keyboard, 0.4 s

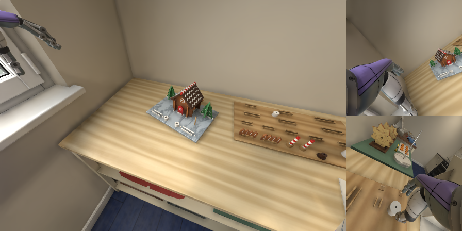R 737 424 254, 0 100 0, 82 -1 -57, 56, tips 15 12 124, 23 84 126, 6 83 125, -10 40 66. L -376 137 364, 11 97 24, -40 26 -88, 96, tips 15 12 123, 21 -106 124, 4 -106 125, -13 -107 122. Base. Camera 511, 0 71 70, 100 0 0

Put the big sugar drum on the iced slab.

R> f10 x1
